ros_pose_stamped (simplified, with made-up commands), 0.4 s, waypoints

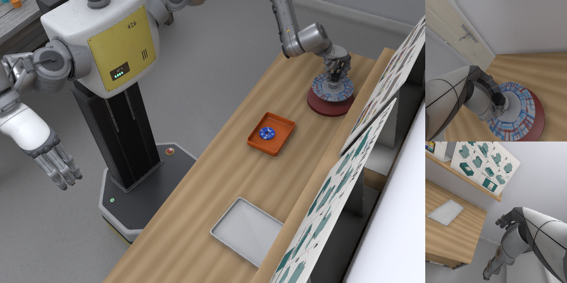R 444 -410 496, 0 0 -100, 100 0 0, 104, tips 9 -10 133, 25 112 135, 7 113 135, -11 113 131. L 577 540 127, 0 0 -100, -39 -92 0, 29, tips 15 -29 134, 25 -74 135, 7 -74 135, -11 -70 132. Base. Camera 1070 -522 1187, -46 41 -78, 73 68 -7
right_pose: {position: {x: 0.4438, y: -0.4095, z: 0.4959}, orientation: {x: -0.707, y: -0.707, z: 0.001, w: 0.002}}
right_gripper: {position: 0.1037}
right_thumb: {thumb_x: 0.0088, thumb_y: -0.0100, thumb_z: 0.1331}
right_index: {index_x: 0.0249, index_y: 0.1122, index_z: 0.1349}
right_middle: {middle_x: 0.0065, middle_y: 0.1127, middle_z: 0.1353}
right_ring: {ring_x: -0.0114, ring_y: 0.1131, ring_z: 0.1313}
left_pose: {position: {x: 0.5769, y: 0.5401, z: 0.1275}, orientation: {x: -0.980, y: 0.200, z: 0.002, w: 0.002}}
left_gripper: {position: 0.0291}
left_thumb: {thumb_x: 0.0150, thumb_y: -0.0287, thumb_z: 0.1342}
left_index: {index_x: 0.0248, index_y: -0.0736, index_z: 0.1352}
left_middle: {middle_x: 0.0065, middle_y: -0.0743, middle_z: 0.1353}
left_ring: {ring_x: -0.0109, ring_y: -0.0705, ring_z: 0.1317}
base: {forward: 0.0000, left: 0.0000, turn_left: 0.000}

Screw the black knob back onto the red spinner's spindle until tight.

right_pose: {position: {x: 0.4430, y: -0.4092, z: 0.4959}, orientation: {x: -0.707, y: -0.707, z: 0.001, w: 0.002}}
left_pose: {position: {x: 0.5754, y: 0.5412, z: 0.1267}, orientation: {x: -0.823, y: 0.568, z: -0.002, w: -0.001}}
left_gripper: {position: 0.0109}
left_thumb: {thumb_x: 0.0183, thumb_y: -0.0627, thumb_z: 0.1204}
left_index: {index_x: 0.0227, index_y: -0.0506, index_z: 0.1282}
left_middle: {middle_x: 0.0056, middle_y: -0.0606, middle_z: 0.1310}
left_ring: {ring_x: -0.0109, ring_y: -0.0677, ring_z: 0.1317}
base: {forward: 0.0001, left: 0.0000, turn_left: 0.000}
